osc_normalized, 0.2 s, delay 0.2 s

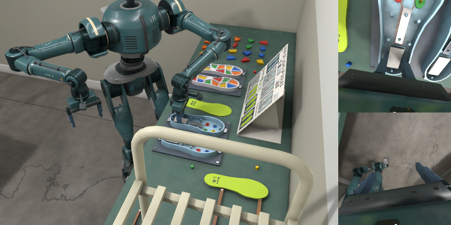R 305 -383 972, -1 0 -100, -2 -100 0, 110. L 434 7 876, 1 0 -100, 63 -77 0, 33. Base. Camera 1347 -596 1850, -65 39 -65, 53 85 -2

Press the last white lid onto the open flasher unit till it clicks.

[0.000, 0.000, 0.000, 0.000, 0.000, 0.000, -1.00, -0.002, -0.003, 0.006, -0.005, -0.012, 0.000, 0.13, 0.000, 0.000, 0.000]
